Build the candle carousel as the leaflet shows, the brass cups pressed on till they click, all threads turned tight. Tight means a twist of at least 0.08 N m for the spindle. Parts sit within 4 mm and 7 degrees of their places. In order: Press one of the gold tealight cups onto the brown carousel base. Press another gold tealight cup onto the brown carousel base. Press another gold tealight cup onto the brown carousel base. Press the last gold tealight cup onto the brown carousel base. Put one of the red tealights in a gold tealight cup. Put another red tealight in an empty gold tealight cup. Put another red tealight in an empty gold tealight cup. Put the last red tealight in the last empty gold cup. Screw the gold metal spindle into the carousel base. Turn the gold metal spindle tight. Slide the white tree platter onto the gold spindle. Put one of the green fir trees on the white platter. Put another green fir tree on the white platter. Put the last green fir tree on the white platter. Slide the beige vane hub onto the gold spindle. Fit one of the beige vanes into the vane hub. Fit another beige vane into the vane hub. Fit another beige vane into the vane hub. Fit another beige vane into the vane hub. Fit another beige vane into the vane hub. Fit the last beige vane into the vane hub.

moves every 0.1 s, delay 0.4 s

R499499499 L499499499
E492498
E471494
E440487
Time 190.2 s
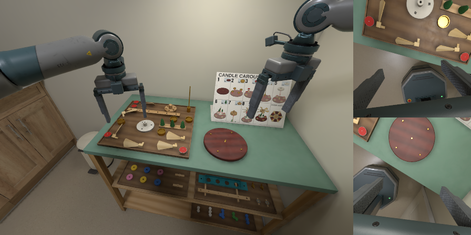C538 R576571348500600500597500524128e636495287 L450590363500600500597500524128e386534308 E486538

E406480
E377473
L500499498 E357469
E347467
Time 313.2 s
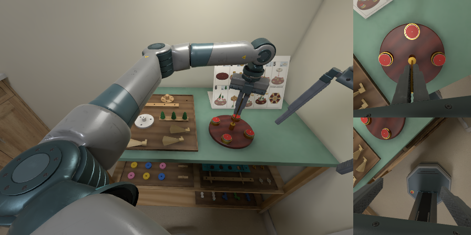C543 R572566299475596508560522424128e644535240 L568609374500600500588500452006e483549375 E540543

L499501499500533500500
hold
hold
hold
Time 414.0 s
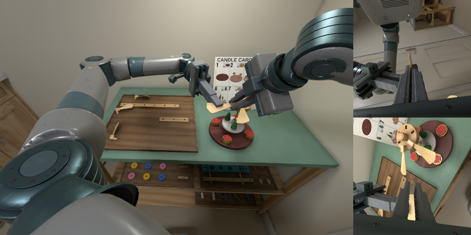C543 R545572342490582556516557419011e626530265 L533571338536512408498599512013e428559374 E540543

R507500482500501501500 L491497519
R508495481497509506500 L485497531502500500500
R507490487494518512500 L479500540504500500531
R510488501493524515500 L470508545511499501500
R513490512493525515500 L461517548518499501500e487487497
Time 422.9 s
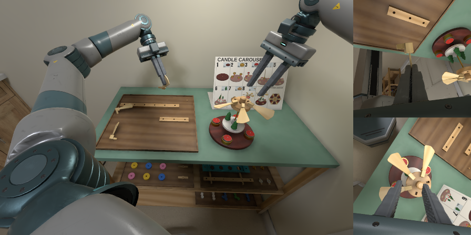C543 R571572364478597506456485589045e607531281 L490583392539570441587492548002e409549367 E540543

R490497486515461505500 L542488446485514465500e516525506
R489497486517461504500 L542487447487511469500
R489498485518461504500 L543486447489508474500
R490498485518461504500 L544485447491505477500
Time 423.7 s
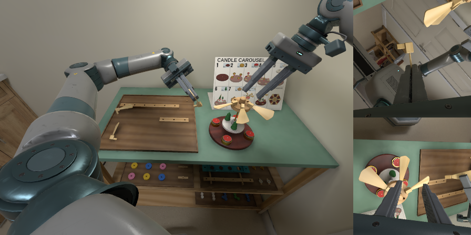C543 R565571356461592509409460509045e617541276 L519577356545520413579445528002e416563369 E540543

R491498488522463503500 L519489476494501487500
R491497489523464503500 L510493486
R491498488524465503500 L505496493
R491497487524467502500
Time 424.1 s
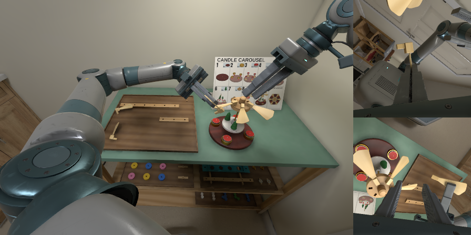C543 R561570352453587511417460460045e621547273 L532572342544500410564430531002e422570371 E540543

R490498485523469502500
R488497482523469502500 L500499498
R486498479524469502500
R486498480524470502500
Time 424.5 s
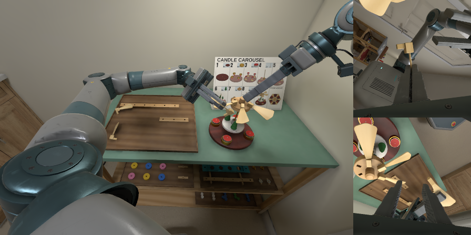C543 R558570349445583512443474422045e623554271 L535570337543493410558426534002e425574371 E540543

R489498483523474502500
R492498487518480501500
R495498491513486501500
R497499494507492501500
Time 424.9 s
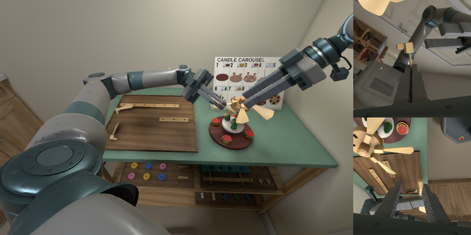C543 R554569343439578513476498403045e625561269 L535569337543493410558426534002e425574371 E540543

hold
R500499498501498500500
R500499498
hold
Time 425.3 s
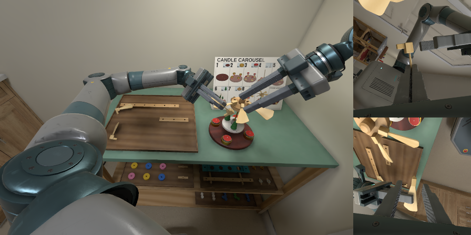C543 R552569340435575515497517401045e626567267 L535569337543493410558426534002e425574372 E540543

hold
R495505499499501500483e495507504
R489511500
R484518501499501499500
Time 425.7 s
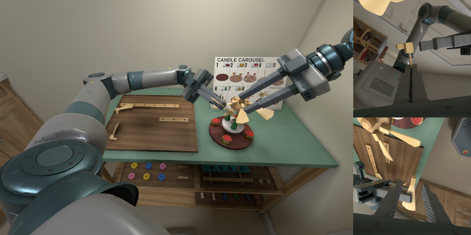C543 R551569339434574514501520402045e626568267 L535569337543493410558426534002e425574371 E540543

R482520501499501499500
R483519501499501499500
R486515500
R491510499499501500500
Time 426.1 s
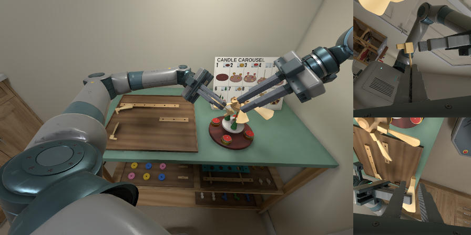C543 R549571340434574514500519402028e625569268 L535569337543493410558426534002e425574372 E540543

R496505499499501500472
hold
R500499498500500500500
hold
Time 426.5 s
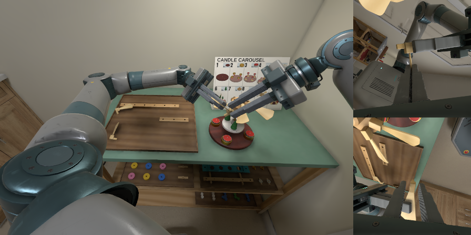C543 R544578341435575514500517402028e623573269 L535569337543493410558426534002e425574371 E540543

L500499498501500500522
hold
hold
hold
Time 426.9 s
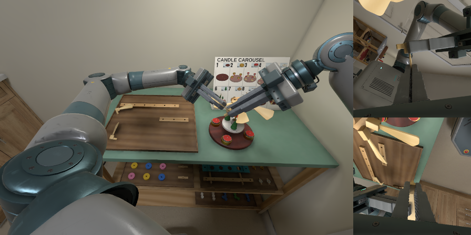C543 R543579341435575513499517401011e623574269 L535569337543493410558426534002e425574371 E540543

R501499497 L500499500
R505498490 L496500508
R509496483499502500500 L491501517
R512489486492509499500 L483503523500500502500
R513481495484518498500 L476505520500500506531e489493498
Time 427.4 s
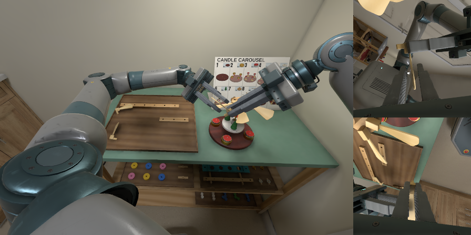C543 R543579340435575513499517401011e623574269 L535569337543493410558426533024e425574372 E540543

R514474507477526496500 L468511499500501515500e476487494
R514472514475531495500 L460515476500501524500e463481489
R517474521475533495500 L452518462500501531500e452477483
R519478524477533495500 L446518462501500533500
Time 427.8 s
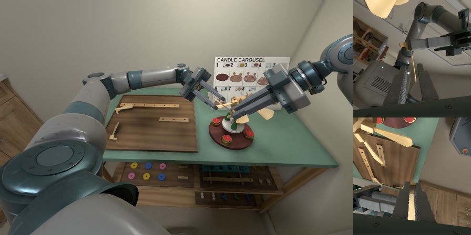C543 R546578337436575514496515401011e625573267 L533570342543493410558426533024e425574371 E540543

R520484525478534495500 L442516476501499534500
R519490524478535494500 L440513491501498535500
R518494524478537493500 L439510506501496538500
R519496524479538493500 L437508515502494540500
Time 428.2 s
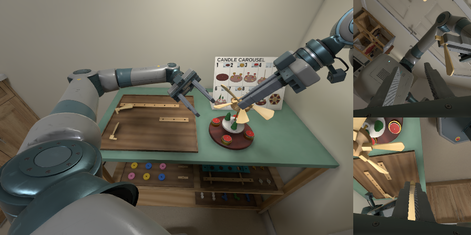C543 R551569341444582512465489407011e624559270 L521575338543503410574441533055e413568367 E540543

R520497525480539493500 L436506522502492539500
R522498527482540493500 L436505527503491537500
R522500528483540493500 L436503530503490535500
R521501527484540492500 L436503533503490533500
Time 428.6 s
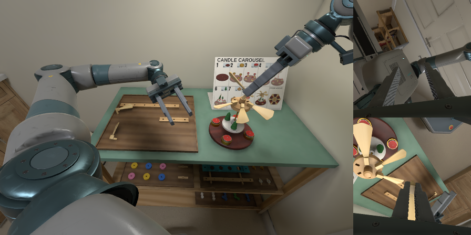C543 R556565349452587510435472430011e619546275 L504579333541518410589470534055e396561359 E540543

R520503525485541492500 L436504534503488533500
R518505522486541491500 L437505534503487532500
R517507519488542491500 L438507536504485533500
R514508516489540491500 L442509536504485532500
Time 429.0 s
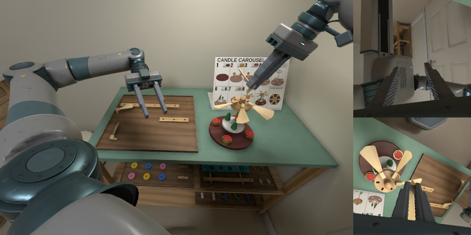C543 R564565359464593507408466480011e612536280 L480582342537539415589513544055e385556351 E540543

R511506511493530493500 L457508528504488524500
R506504506496518496500 L474505517503492515500
R504503502499509498500 L488503509502496508500
R503502500500506499500 L493502505501498505500
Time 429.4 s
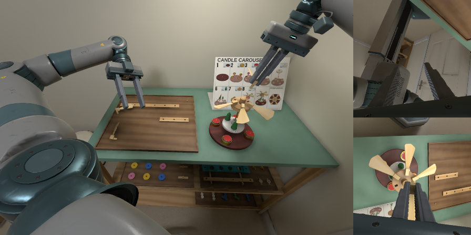C543 R570567367475597505408475530011e601530285 L459584354532554422570542557055e379553344 E540543

R502502500500505499500 L494502504501498504500
R502502500499505499500 L494502504501498504500
R501502500499504499500 L494502505501498504500
R501502500499504499500 L494502504501498504500
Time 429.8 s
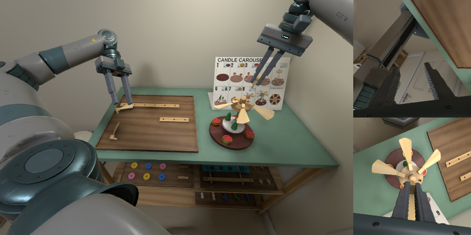C543 R573568371482598504418483555011e596528287 L448586361528562427553553566055e378552342 E540543

R501502500499504499500 L494502504501498503500e502499501
R502502500499505499500 L494501504501497503500e502498501
R502502500499505499500 L493501504501497504500e502499501
R502502500499505499500 L494501504501497504500e502500502
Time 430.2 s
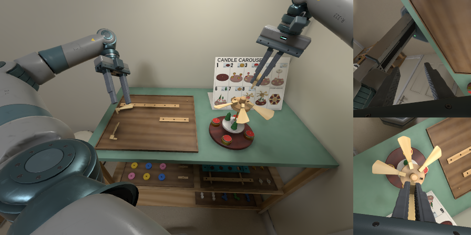C543 R574569372484599504422485561011e595528288 L445587363527565428548555568055e378552343 E540543

R502502500499505499500 L494502504501498504500e502501502
R502501500499505499500 L494502504501498504500
R502501500500505499500e491501504 L494502504501498504500e502487501
R502502500500504499500 L494501504501498504500e502486500
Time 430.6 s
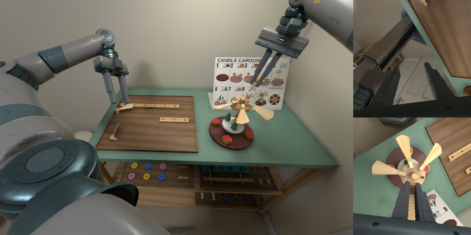C543 R574571373485599503425487565011e593528288 L443589365526566430544557570055e378552343 E540543

R502505501499508498500 L490503508501496506500e503485502
R504511502498516496500 L482508519503492511500e505483504
R505517504496524494500 L472514531504488517500e507483505
R505520503496525494500 L467520538505485520500e508485507
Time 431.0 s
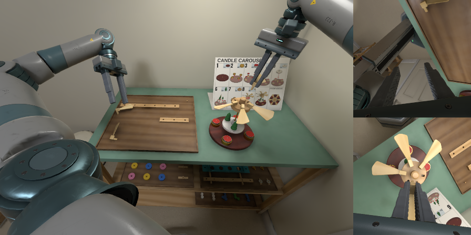C543 R575572373486599503429488569011e592528289 L441590367525568431540558571055e377552342 E540543

R503518501497522495500 L466524541505483522500e510492510
R503515499499518496500 L466525542506483522500e510495510
R503512498499516496500 L468526541506483521500e512493512
R502512497499514497500 L470527539506483521500e513485511
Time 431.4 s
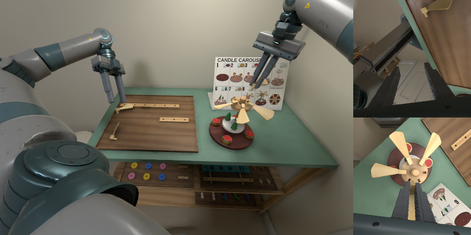C543 R576575375491600503440492580011e590529290 L439591369525570433534559573055e377549342 E540543

R501511498499513497500 L469530542507481521500e519468514
R500509498499512497500 L467534547508479522500e527454517
R501507497500509498500 L466539552509477523500e533457520
R501503497500505499500 L467539554510476523500e536471524
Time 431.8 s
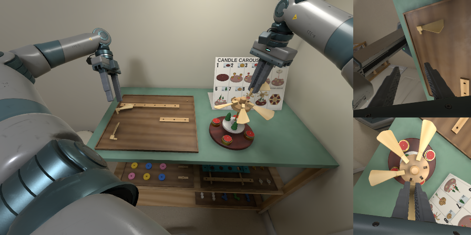C543 R578581376496600501460497592011e589531291 L432596379522576438515560579055e379545344 E540543

R501501497 L470537550511477521500e532487523
L472532545510478518500
L477526535509482514500
L482518526507486510500
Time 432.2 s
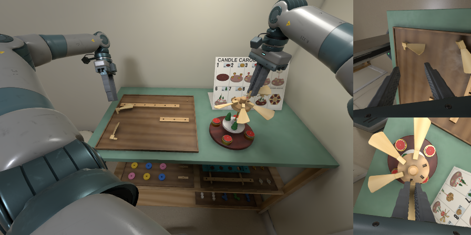C543 R578584376500600500473500596011e588533292 L422606393516583447484555582055e386534348 E540543

L489510515505492506500
hold
hold
hold
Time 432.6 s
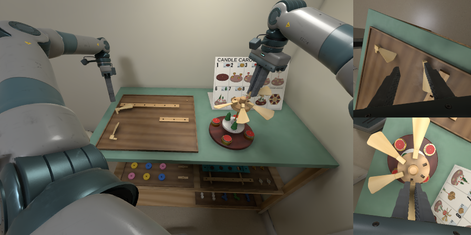C543 R578584376500600500475500597011e588533291 L412618409509591459453540578055e395531355 E540543

L500499498
hold
hold
hold
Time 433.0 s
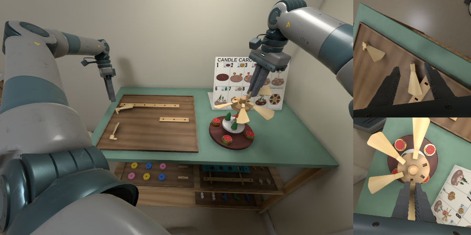C543 R578584375500600500475500597011e589533291 L409621413507593463445535576055e398532357 E540543

hold
L500497496
R500499497
hold
hold
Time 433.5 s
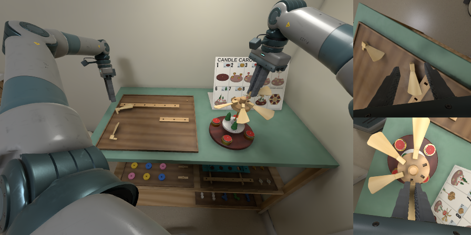C543 R578584375500600500475500597011e588533292 L409621414507593463445534576055e398532357 E540543

hold
hold
Le498510501
Le494516499
R499499497 Le492520499
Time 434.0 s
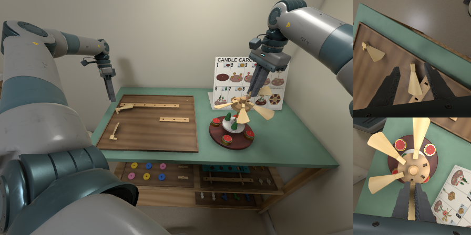C543 R578584375500600500475500597011e589533291 L409621413507593463445534576055e397532356 E540543

Le493519498
Le495517499
Le496517499
Le498516501
hold
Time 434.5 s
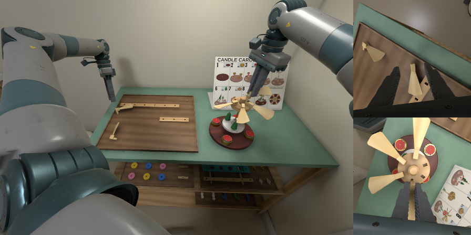C543 R578584375500600500475500597011e589533291 L409621413507593463445534576055e395535356 E540543

R500499498 Le500513502
hold
hold
hold
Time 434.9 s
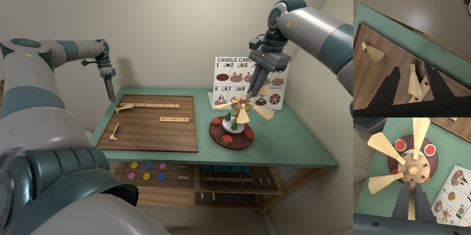C543 R578584375500600500475500597011e589533291 L409621413507593463445534576055e392542355 E540543

hold
hold
L507503498505502500460
L514508499511505500460
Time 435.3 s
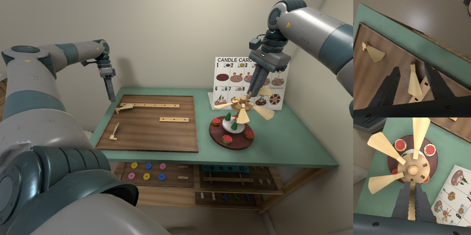C543 R578585375500600500475500597011e589533291 L409621413507593463445534576055e391545354 E540543

L522514500520510501462
L526517502526513502500
L527517503526513502500
L525516503522511502500
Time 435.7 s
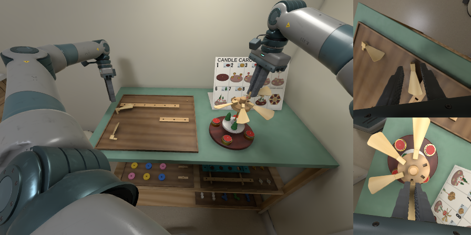C543 R578585375500600500475500597011e589533291 L410622413506594465446533578022e390546354 E540543

L518515501514507501500
L510517499507504500500
L504516499
L501515498
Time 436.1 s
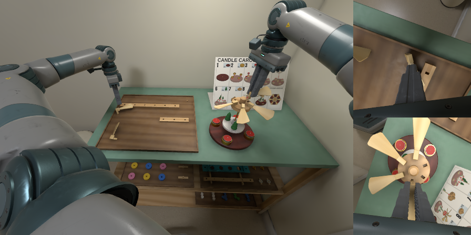C543 R578584375500600500475500597011e589533292 L417627414501599488456511589000e380555345 E540543

L500509498
L500504497
L501504494
L503504490
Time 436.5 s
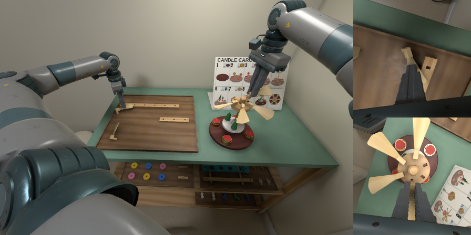C543 R578585375500600500475500597011e589533292 L422634415500600500462500592000e377559342 E540543

L505504485
L506504481
L506504480
L506504480499500499500
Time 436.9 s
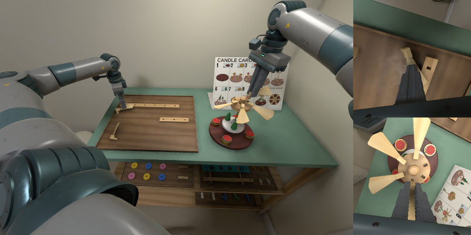C543 R578585376500600500475500597011e589533292 L422635415499600501462499592000e377559343 E540543

L505504481
L505502484
hold
L502497493
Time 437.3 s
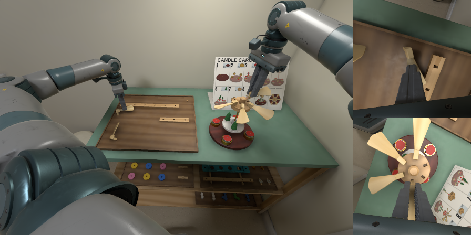C543 R578585376500600500475500597011e588533292 L424634411499600501462498592000e376562340 E540543

L501490497
L501481498500500500540
L501470498500500500540
L500463498500500500540
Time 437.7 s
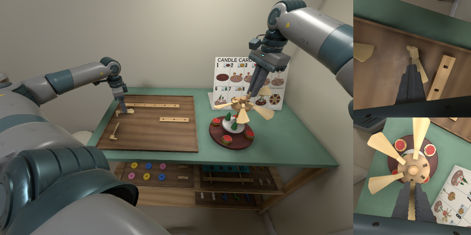C543 R578585375500600500475500597011e589533292 L426636406500600501462499592000e374566337 E540543

L500465498500500500515
L500472498
L500483499
L500491499
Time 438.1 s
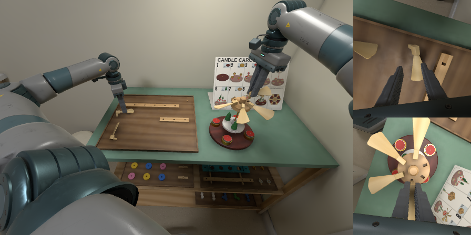C543 R578585375500600500475500597011e589533292 L426629406500600501462499592052e374566337 E540543

hold
hold
hold
hold
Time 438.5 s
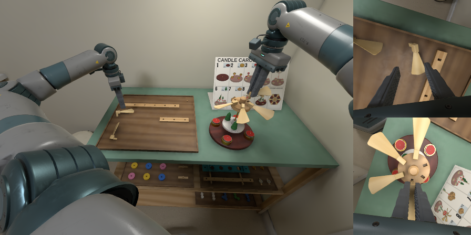C543 R578585375500600500475500597011e589533292 L426621406500600501462499592055e374565338 E540543

hold
hold
L500499499
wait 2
L491504498500500500460
L482508497500500500460
L473514496500500500460
L471516497500500500485
L478517497
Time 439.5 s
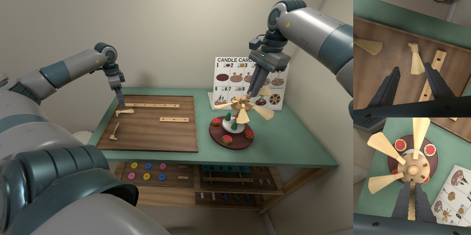C543 R578585375500600500475500597011e589533292 L426621406500600501462500592055e374565338 E540543

L488517498
L496517498
L499515498
L499510499
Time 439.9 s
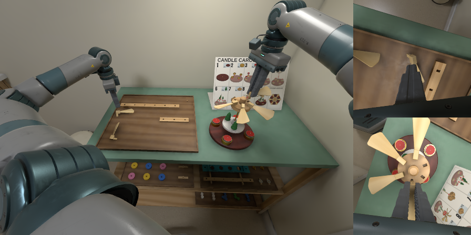C543 R578585375500600500475500597011e589533292 L417626405500600500462500593000e372570334 E540543

L500504498
L502501493
L504501489
L505501485
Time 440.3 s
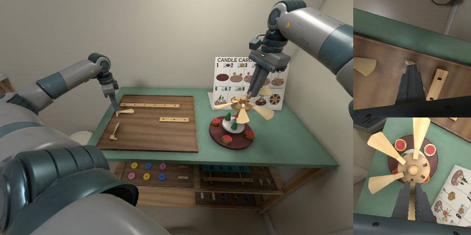C543 R578585375500600500475500597011e589533292 L416631405500600500462500593000e371572332 E540543

L505502485
L504503488
L502502493
L501494497
